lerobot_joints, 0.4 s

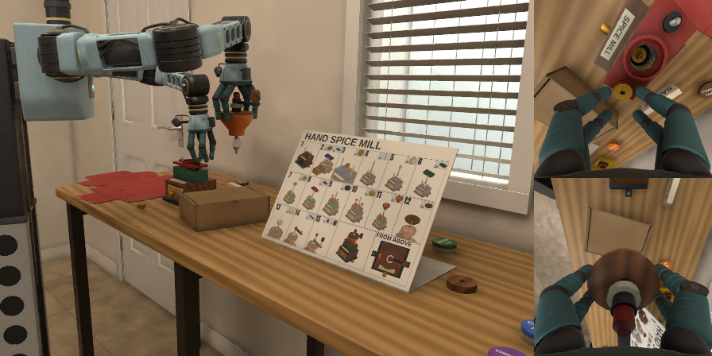R joints 92 40 -79 96 -87 102 -146, 490 -158 302, 0 0 -100, 92 39 0, 76, tips 19 -45 131, 19 47 131, -19 47 131, -19 -45 131. L joints 84 29 -96 105 -101 79 135, 437 47 154, 7 -5 -100, 54 84 0, 30, tips 19 23 131, 19 -23 131, -19 -23 131, -19 22 131. Torso joints 819. Base. Camera 148 -1403 406, 32 92 -21, 95 -33 1
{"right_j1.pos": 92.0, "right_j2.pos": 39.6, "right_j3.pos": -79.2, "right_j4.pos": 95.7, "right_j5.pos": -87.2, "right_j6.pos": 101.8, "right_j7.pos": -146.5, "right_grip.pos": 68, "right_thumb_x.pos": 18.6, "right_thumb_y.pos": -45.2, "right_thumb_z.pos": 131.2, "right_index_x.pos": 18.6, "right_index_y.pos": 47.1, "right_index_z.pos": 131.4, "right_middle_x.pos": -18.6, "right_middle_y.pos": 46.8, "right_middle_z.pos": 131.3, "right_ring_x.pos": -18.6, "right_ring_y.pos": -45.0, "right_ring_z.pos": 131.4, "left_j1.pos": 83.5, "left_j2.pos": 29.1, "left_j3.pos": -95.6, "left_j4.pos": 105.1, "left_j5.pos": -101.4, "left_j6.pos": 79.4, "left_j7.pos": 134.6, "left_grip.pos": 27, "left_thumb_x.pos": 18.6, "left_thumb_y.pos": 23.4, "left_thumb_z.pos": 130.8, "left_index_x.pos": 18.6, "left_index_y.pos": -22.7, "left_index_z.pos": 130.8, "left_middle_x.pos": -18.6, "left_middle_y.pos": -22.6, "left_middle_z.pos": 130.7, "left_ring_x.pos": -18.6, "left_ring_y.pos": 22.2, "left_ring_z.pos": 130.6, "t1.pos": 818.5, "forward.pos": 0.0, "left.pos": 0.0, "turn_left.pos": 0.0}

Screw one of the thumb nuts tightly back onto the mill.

{"right_j1.pos": 92.1, "right_j2.pos": 39.7, "right_j3.pos": -79.2, "right_j4.pos": 95.8, "right_j5.pos": -87.2, "right_j6.pos": 101.9, "right_j7.pos": -146.4, "right_grip.pos": 55, "right_thumb_x.pos": 17.7, "right_thumb_y.pos": -16.7, "right_thumb_z.pos": 128.0, "right_index_x.pos": 24.6, "right_index_y.pos": 4.1, "right_index_z.pos": 122.4, "right_middle_x.pos": -12.6, "right_middle_y.pos": 4.8, "right_middle_z.pos": 122.3, "right_ring_x.pos": -14.6, "right_ring_y.pos": -5.0, "right_ring_z.pos": 122.4, "left_j1.pos": 82.3, "left_j2.pos": 29.0, "left_j3.pos": -94.2, "left_j4.pos": 105.0, "left_j5.pos": -103.4, "left_j6.pos": 82.9, "left_j7.pos": 166.9, "left_grip.pos": 27, "left_thumb_x.pos": 18.6, "left_thumb_y.pos": 23.4, "left_thumb_z.pos": 130.8, "left_index_x.pos": 18.6, "left_index_y.pos": -22.3, "left_index_z.pos": 130.7, "left_middle_x.pos": -18.6, "left_middle_y.pos": -22.2, "left_middle_z.pos": 130.8, "left_ring_x.pos": -18.6, "left_ring_y.pos": 22.2, "left_ring_z.pos": 130.7, "t1.pos": 818.7, "forward.pos": 0.0, "left.pos": -0.1, "turn_left.pos": 0.0}
